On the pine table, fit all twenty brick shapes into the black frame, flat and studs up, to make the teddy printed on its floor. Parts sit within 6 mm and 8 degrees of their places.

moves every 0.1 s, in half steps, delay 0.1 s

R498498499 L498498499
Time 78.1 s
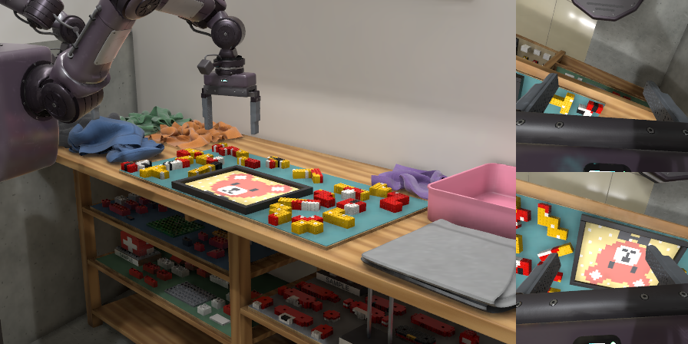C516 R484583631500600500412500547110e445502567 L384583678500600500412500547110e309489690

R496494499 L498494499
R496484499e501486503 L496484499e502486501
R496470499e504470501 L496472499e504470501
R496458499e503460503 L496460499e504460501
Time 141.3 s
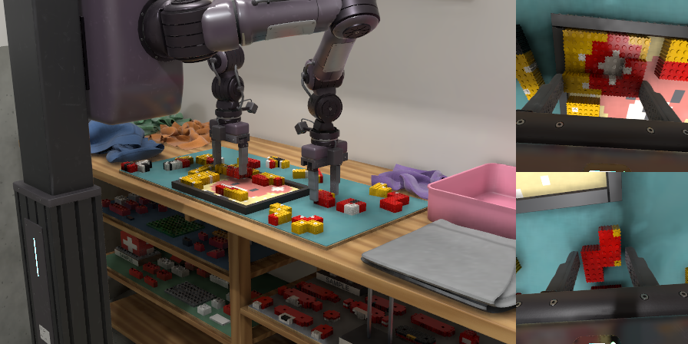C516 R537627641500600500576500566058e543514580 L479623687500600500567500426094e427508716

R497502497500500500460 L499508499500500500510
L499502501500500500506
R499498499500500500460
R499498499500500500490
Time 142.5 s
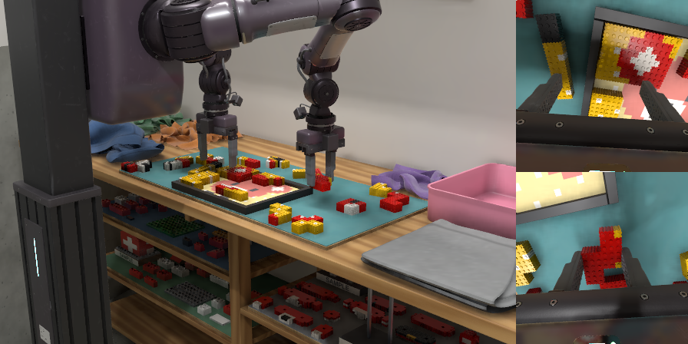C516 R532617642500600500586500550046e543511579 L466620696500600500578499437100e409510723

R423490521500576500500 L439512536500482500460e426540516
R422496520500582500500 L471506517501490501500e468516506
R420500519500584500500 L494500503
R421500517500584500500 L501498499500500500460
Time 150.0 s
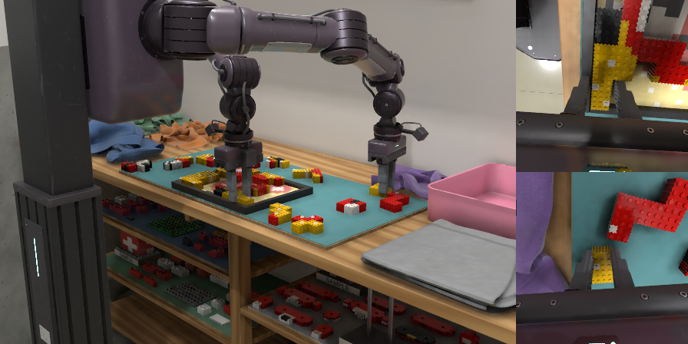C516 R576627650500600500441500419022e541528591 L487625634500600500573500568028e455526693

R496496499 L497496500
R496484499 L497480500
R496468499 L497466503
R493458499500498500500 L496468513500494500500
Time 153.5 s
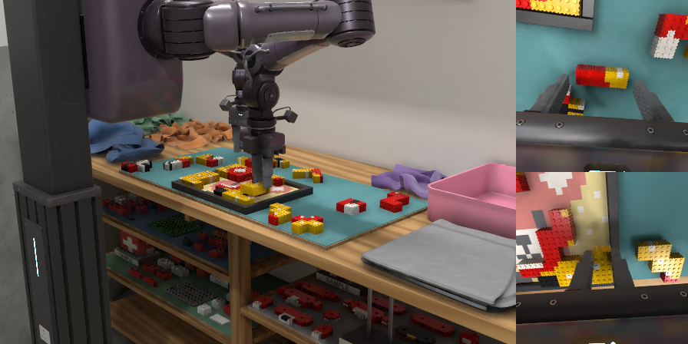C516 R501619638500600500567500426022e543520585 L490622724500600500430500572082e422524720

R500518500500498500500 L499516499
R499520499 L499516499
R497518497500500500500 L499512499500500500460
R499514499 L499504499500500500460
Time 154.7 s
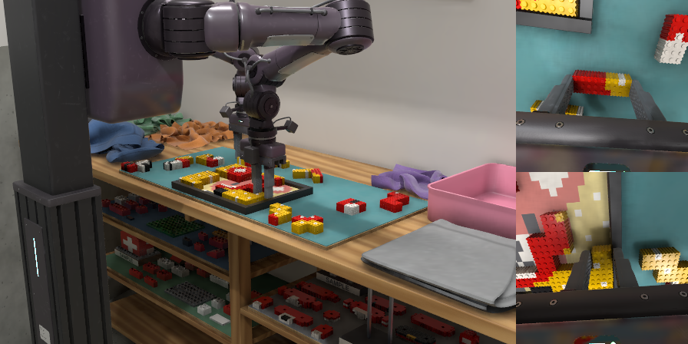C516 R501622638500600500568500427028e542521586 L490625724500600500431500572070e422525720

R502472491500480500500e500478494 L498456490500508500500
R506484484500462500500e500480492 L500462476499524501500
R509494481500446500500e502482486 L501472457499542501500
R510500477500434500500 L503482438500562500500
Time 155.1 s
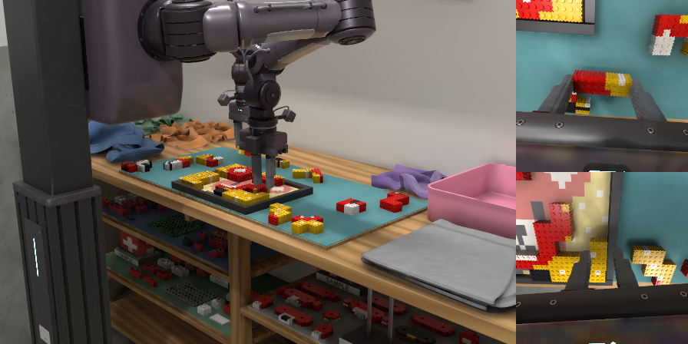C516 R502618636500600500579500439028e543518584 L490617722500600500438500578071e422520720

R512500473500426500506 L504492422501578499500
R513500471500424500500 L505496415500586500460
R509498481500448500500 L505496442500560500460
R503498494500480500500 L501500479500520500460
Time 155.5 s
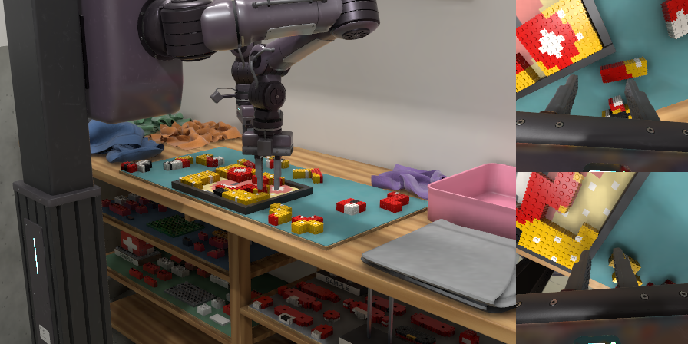C516 R505618630500600500600500493033e544514578 L492614704500600500495500600060e425516718

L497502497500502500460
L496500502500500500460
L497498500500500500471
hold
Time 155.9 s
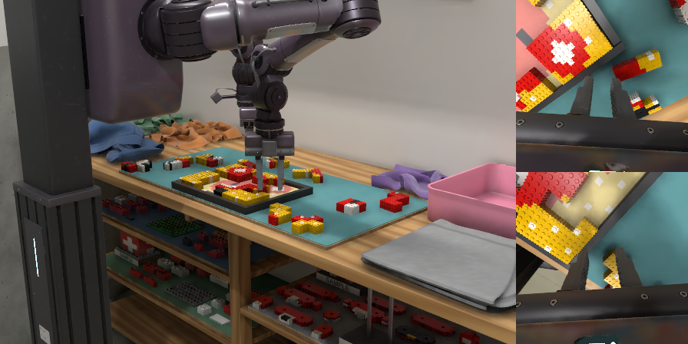C516 R505618630500600500600500497034e544514578 L492615703500600500500500600020e426516718

hold
R500498494500488500500 L493520526500470500540
R504500490500472500500 L486538553500442500540
R506500484500454500500 L485532560500436500540
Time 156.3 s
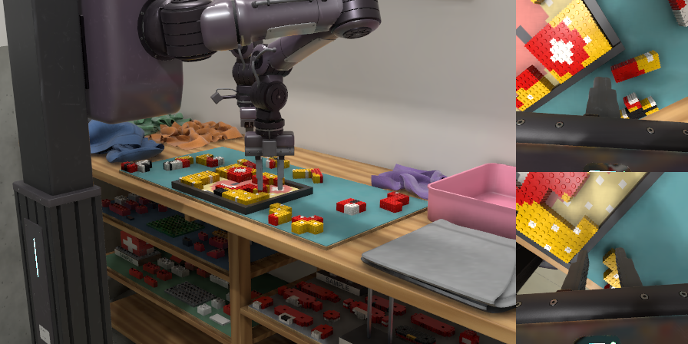C516 R506618629500600500600500504034e544514577 L491618707500600500484500599000e424520719

R509502478500440500500 L488514554500442500540
R509508476500434500500 L491504530500466500540
R509514476500434500500 L496498507501488499540
R508514480500448500500 L500498497501498499540
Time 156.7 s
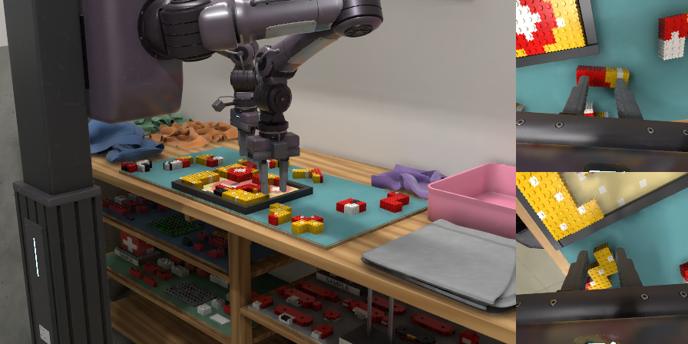C516 R508619625500600500588500548034e544513572 L489621717500600500452500588048e421522720

R505510486500466500500e502516483 L500498497500500500527
R503504494500482500500e502518486 L499500499500502500500
Le506496497
hold
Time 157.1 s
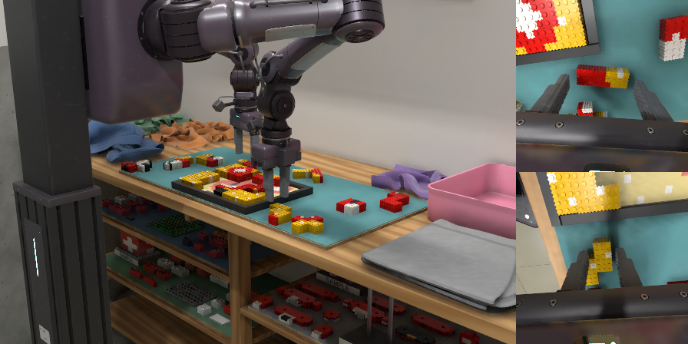C516 R509621623500600500574500567034e544516569 L490621716500600500452500588082e422522720

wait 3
L497498500
hold
hold
L497498500
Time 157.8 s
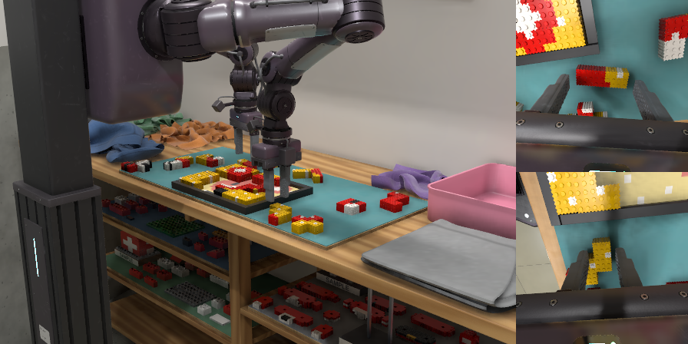C516 R509621623500600500575500567034e544515569 L489621717500600500452500588082e422522720

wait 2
L497506497
L497512497500498500500
L499516499
L499518499
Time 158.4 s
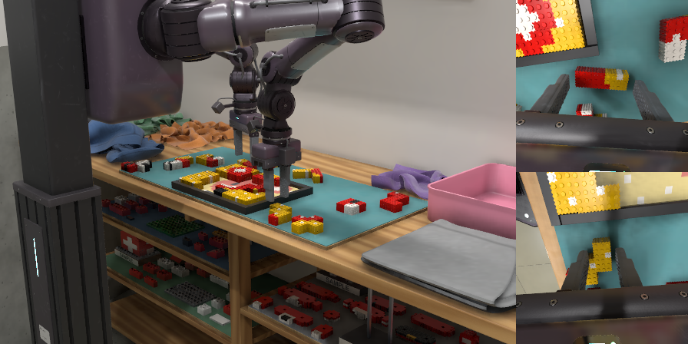C516 R509621623500600500575500567034e544515569 L489623717500600500451500587082e422523720

L499516499
L499510499
L497506500
L497502500500500500460
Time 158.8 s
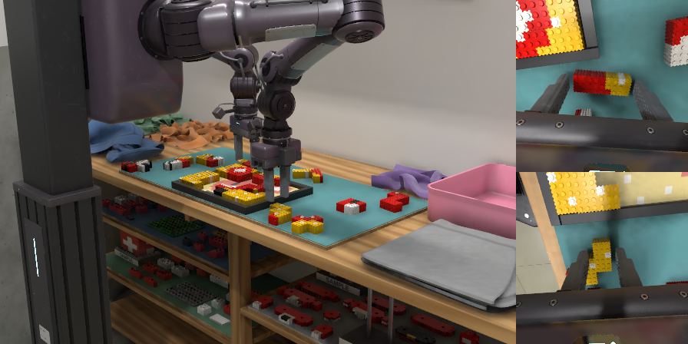C516 R509621623500600500575500567034e544515569 L489626717500600500451500587082e422525720

L499500499500500500460
L499498499500500500460
hold
L499498499500500500460
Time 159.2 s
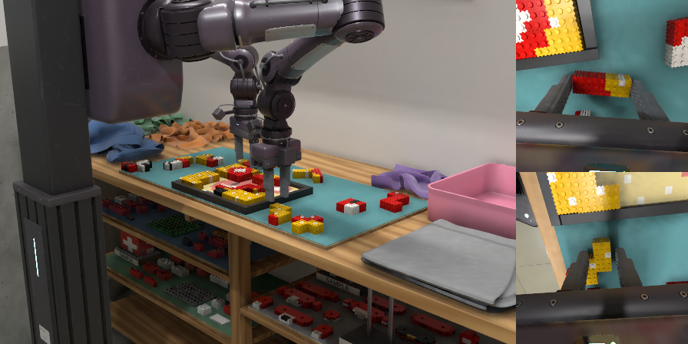C516 R509621623500600500575500567034e544515569 L489627717500600500451500587071e423525720

L499498499500500500490
L499496499500500500490
L499484499500500500490
L499470499
L498460496500504500500
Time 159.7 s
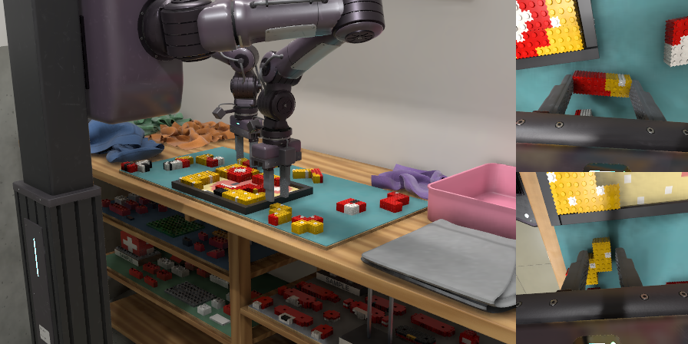C516 R509621623500600500575500567034e544515569 L489624717500600500451500587070e422523720

L498456490500510500500
L499462475500526500500e504474498
L503472456500544500500e514474494
L507484433500566500500e524480489
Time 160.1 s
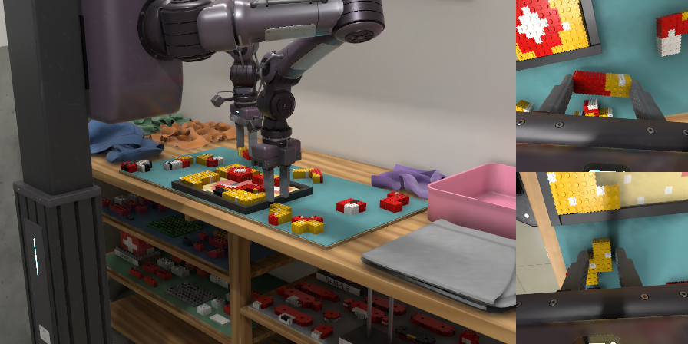C516 R509621623500600500575500567034e544515569 L490616713500600500465500594070e422518720

L510492419500584500500e529482486
L511496415500590500500
L508500415500590500500
L508508420500582500500
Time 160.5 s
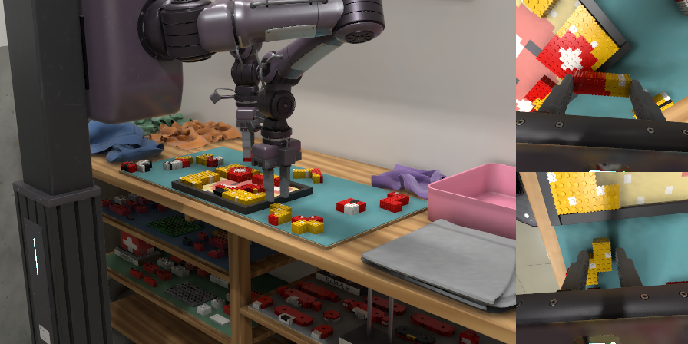C516 R509621623500600500575500567034e544516569 L492615695500600500528500596070e429515716

L507514430500572500500e539492476
L504514449499556499500
L501508466499536499500
L499502483500518500500
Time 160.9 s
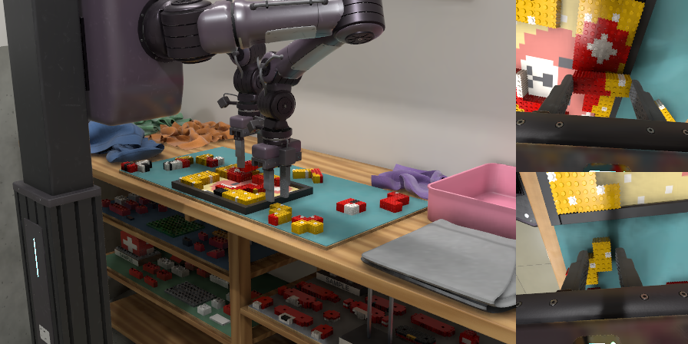C516 R509621623500600500575500567034e544516569 L494618682500600500570500571070e436514712

L497500494
hold
hold
R496506499501500499500 L497504500
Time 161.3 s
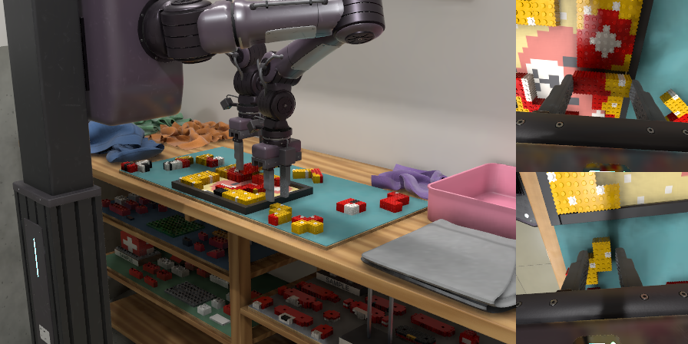C516 R509621623500600500575500567034e544516569 L494618680500600500574500567070e436514711

R496514499 L496510502
R497516500 L497514500
R499516501 L497518500
R497516500 L497520500
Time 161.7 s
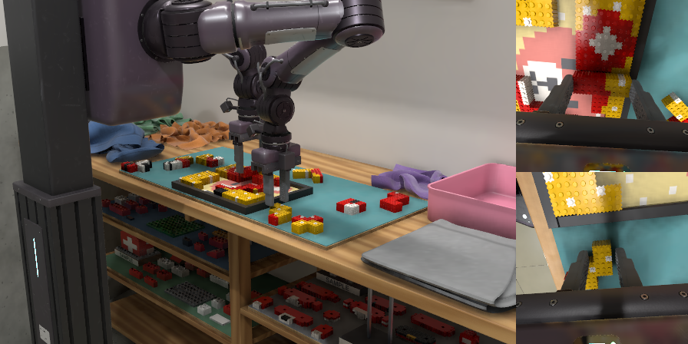C516 R509625623500600500575500567034e544518570 L494621680500600500574500568070e437516711

R497512500500500500466 L497518500
R499506499 L499514499
L499508499500500500510
L497502500500500500506
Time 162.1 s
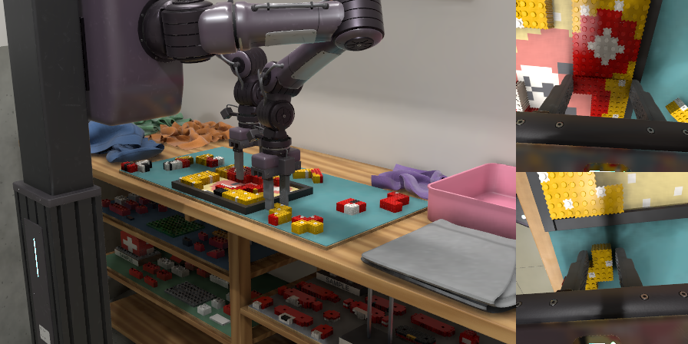C516 R509627623500600500575500567026e544519571 L494625680500600500574500568070e438518711

L497500500
hold
R497496500 L497496500
R497484500 L497480500
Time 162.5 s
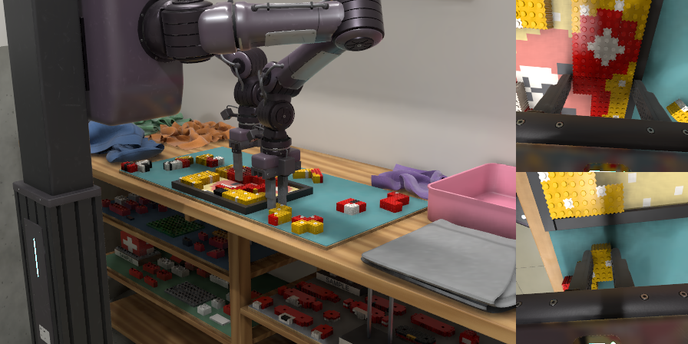C516 R509627623500600500575500567022e544519570 L494625680500600500574500568076e438518711

R497470500 L497466500
R499460501500502500500 L492466509500492500500
R497456503500508500500e498474496 L485474522500480500500
R498462511500524500500 L478486542500462500500
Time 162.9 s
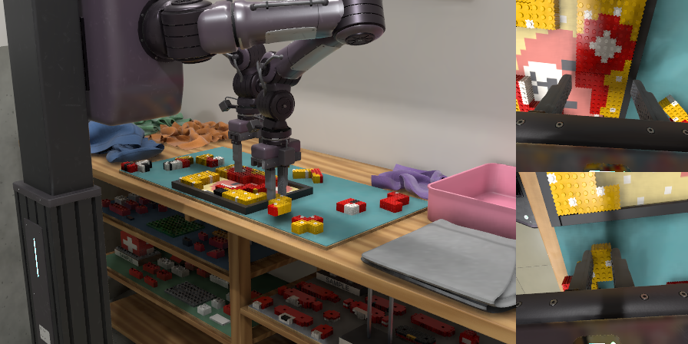C516 R509619623500600501577499564022e544515568 L492618683500600500569500573076e434514713

R498472523500542500500 L468496561500444500500
R499484534500562500500 L460500575499432499500e440508532
R499492540500576500500 L458500581499424499460e436506531
R499496540500582500500 L455498584500422500460e437510527
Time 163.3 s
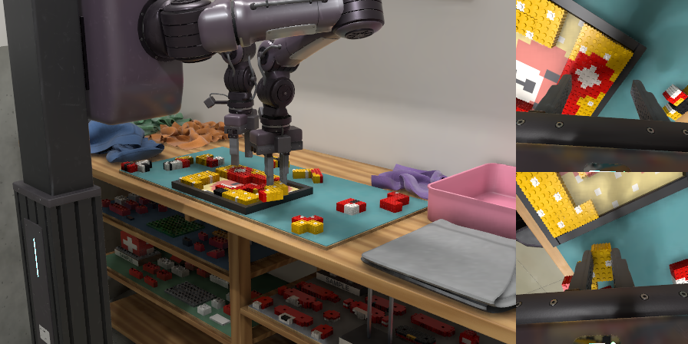C516 R509615629500600501595500532022e544514571 L486618696500600500532500595076e425515718

R497498541500584500500 L455498584501422501460e441510522
R497498541500584500500 L455500584501422501500e445512518
R499500540500582500500 L457502582500422500462e450510513
R499508537500576500500 L460510575500428500500
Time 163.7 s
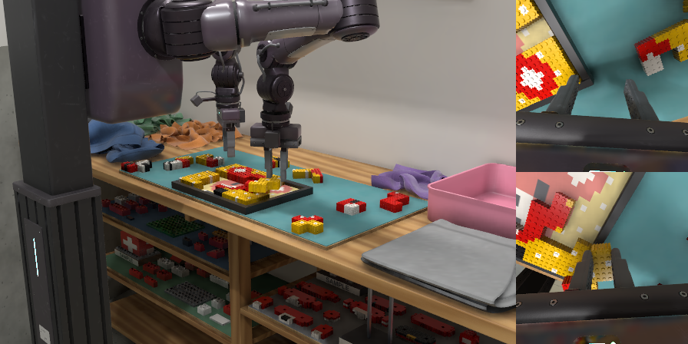C516 R509614638500600500595500469022e544516579 L476618715500600500472500596051e411517724

R500514533501568499500 L464516568500436500500
R501514523501552499500 L472514551500452500500
R501510514500534500500 L481508532503468500500
R500504506500518500500 L493502513503484500500
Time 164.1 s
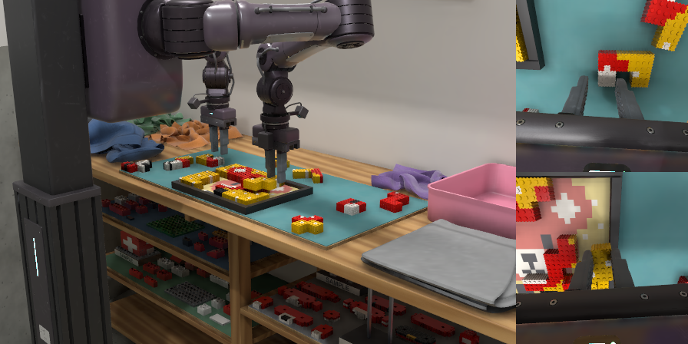C516 R509618645500600500569500428022e542521586 L469621730500600500432500573035e402521725

L499498501500496500500
hold
hold
hold
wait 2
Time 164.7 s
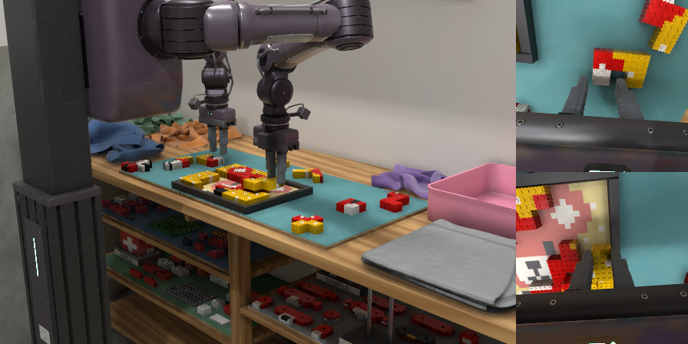C516 R509618646500600500568500426022e542521586 L469621730500600500430500572035e401521725

hold
L500498497
hold
L500498497
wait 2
R499502499 L498506496
R499508499 L498514496
R499514499 L500520497
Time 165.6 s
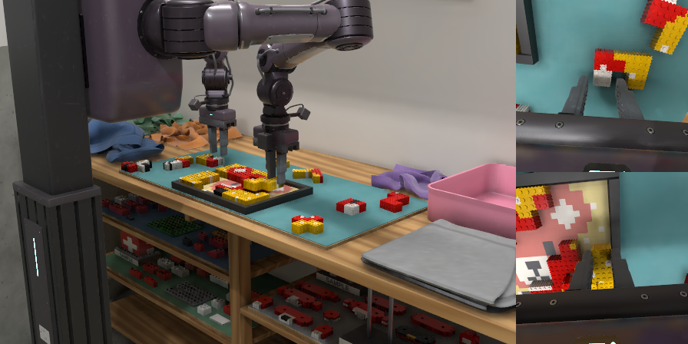C516 R509618646500600500568500426022e542521586 L469622730500600500430500572035e402521725

R499518499 L499522499
R500520497 L497520497
R500518497 L499512499500500500466
R499512499501502501500 L500506497
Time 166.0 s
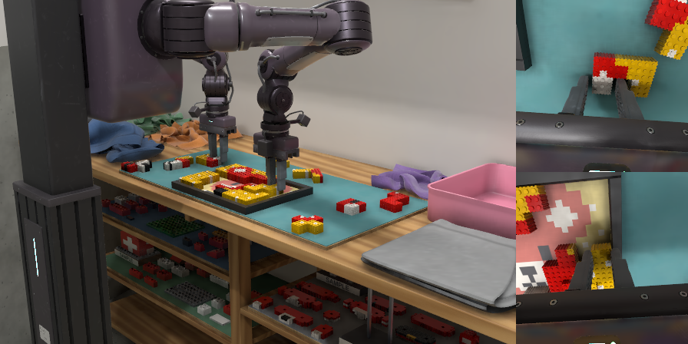C516 R509623646500600500568500426022e542524587 L469627730500600500430500572035e403524725

R500508497501502501510
R500504497500500500506
hold
hold
